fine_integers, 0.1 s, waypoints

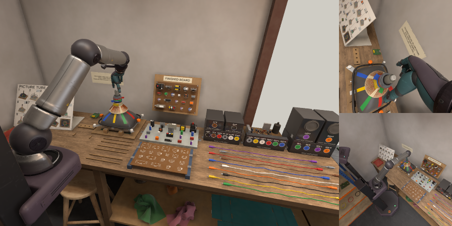R 687 2 297, -2 -1 -100, 69 72 -2, 70, tips 15 -12 123, 16 102 125, 6 44 76, -10 41 66, -21 39 60. Base. Camera -336 -544 708, 87 16 -46, 20 -98 3
68720,230,29716,-11654,-28966,219,6967,1511,-1199,12308,1576,10159,12507,588,4377,7618,-981,4068,6636,-2149,3882,5985,0,0,0

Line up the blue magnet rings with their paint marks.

68720,166,29736,-11761,-28929,167,6431,1517,-711,12404,1560,9636,12512,591,4360,7517,-986,4067,6485,-2124,3881,5992,4,-51,-1
